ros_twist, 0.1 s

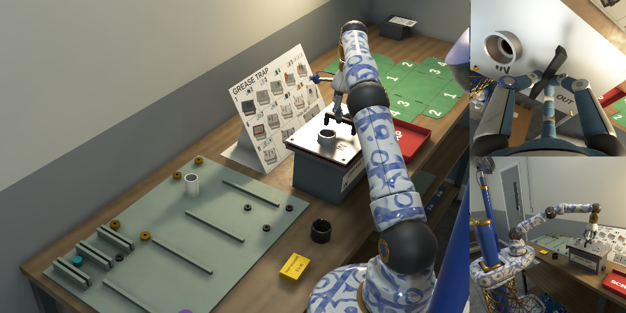R 445 -454 218, -3 10 -99, 2 -100 -10, 7, tips 0 -18 147, 5 7 144, -6 7 143. Base. Camera -133 813 1057, 50 -64 -59, -79 -61 -1

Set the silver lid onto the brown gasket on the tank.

twist: {linear: {x: -0.002, y: -0.003, z: -0.027}, angular: {x: 0.00, y: 0.00, z: 0.00}}
gripper: {position: 0.004}
thumb: {thumb_x: 0.000, thumb_y: 0.000, thumb_z: 0.000}
index: {index_x: 0.000, index_y: 0.000, index_z: 0.000}
middle: {middle_x: 0.000, middle_y: 0.000, middle_z: 0.000}
cmd_vel: {linear: {x: 0.000, y: 0.000}, angular: {z: 0.00}}
